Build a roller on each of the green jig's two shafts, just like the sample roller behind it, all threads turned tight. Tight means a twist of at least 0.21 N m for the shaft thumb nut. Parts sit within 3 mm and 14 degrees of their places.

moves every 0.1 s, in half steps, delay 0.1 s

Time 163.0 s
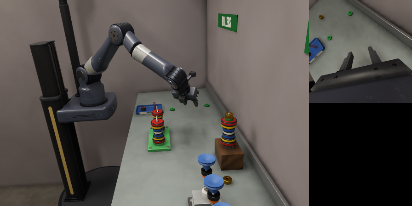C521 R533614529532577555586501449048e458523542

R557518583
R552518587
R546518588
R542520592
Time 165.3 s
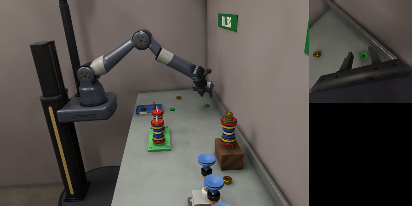C521 R566630598533577555586500448048e479534575

hold
R498498500
R498502500
R500520500
R502538500
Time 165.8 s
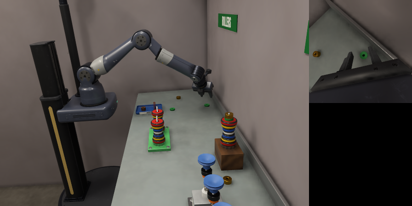C521 R566631597533577555586500448048e479534575

R502546500
R500544500
R500536500
R498526498
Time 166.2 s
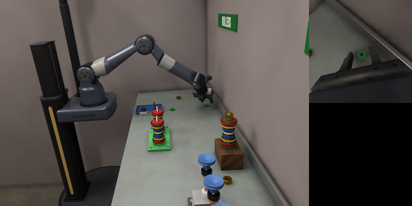C521 R567641598533577555586500449048e482541575

R498514500
R498502500
R498498500
R498498500500500500476
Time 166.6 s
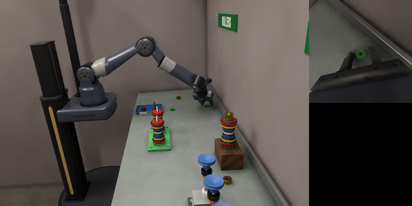C521 R567644598533577555586500448048e483543574

hold
R498500500
hold
hold
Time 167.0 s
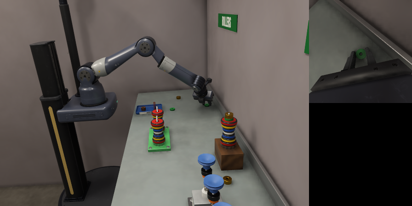C521 R567644598533577555586500448031e483543574

hold
R498500498500500500492
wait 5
R494478495
R487460489
R467452465
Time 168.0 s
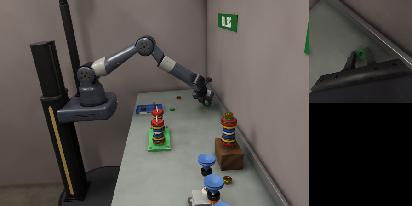C521 R566641597533577555586500448031e482542574

R445462443
R434462432
R430464429
R430466429500500500500
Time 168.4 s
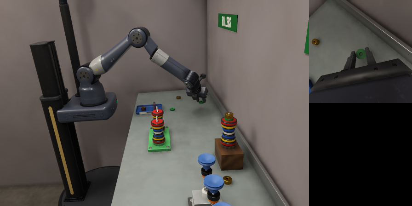C521 R554632585533577555586500448031e476530568

R430466429
R430464429
R432464430
R432466430
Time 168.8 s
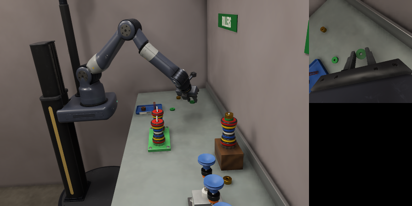C521 R539625569534576555585500448031e465520560

R430464427
R430464431
R428464429
R432466430
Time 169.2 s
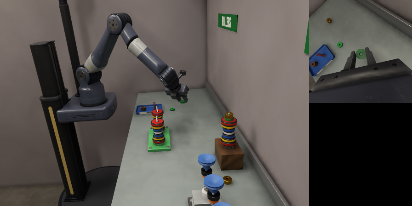C521 R526618556534576555585500448031e455512553

R432466430
R430464429
R430464429
R430464429
